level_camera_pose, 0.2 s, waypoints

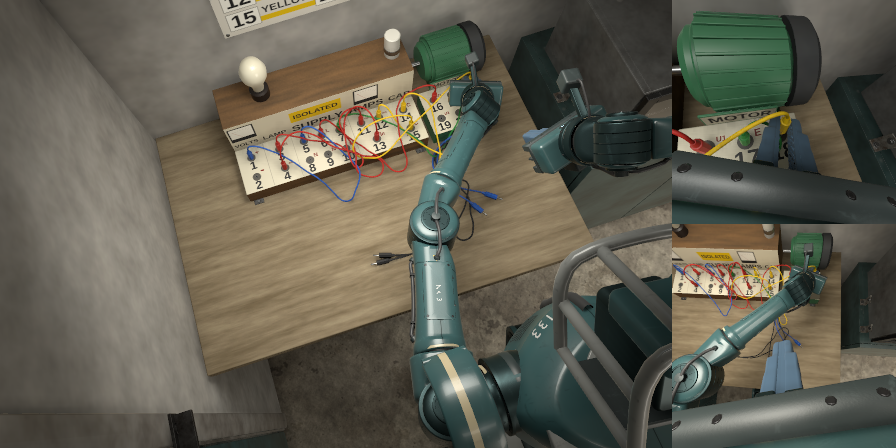R 257 792 417, -23 84 49, 84 -8 54, 0. L 235 1106 737, 7 65 76, 100 -2 -8, 11. Base. Camera 2051, -7 94 33, 100 8 0
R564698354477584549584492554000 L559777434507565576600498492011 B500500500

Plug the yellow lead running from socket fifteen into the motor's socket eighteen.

L559778434507565576600498492000
